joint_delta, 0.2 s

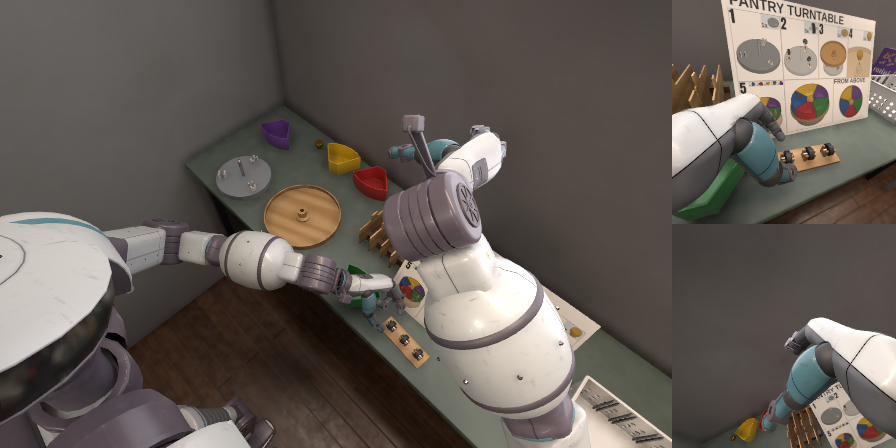R joints 73 38 -35 133 43 -93 113, 610 -45 585, 41 74 -54, 88 -48 1, 119, tips 21 -14 152, 30 130 154, 6 130 154. L joints 34 34 -57 118 20 -53 77, 526 -91 54, -5 -61 -79, -100 7 0, 30, tips 22 -23 153, 22 -92 154, 9 -54 93. Torso joints 560. Base. Camera 173 -271 1024, 39 42 -82, 73 -68 -1

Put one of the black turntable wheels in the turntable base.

Rt500500500i500500500m500500500 L491491498485487512498497t500497500i500503500m499500500 B500500500
